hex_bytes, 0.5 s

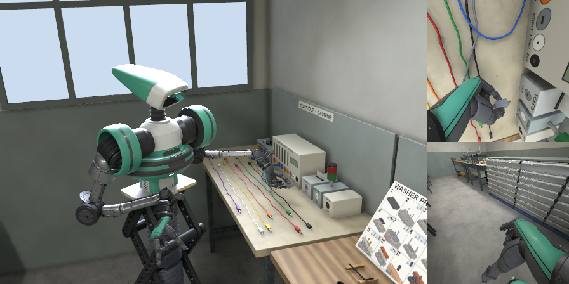R -186 759 1096, 43 80 -41, -70 1 -72, 72, tips 15 -12 123, 15 106 124, 6 43 74, -10 40 66, -22 39 60. L 347 778 1686, 75 22 -62, 12 -97 -21, 5, tips 14 -33 124, 17 -61 126, 7 -46 62, -10 -43 55, -22 -42 50. Base. Camera 850, -1 30 95, 100 5 0

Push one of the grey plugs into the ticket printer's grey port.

80080080080080080041680080080080080080080080080080080080080080080077C7D3715B017E1B52FFF800800800800800800800800800800800800800800800800800800
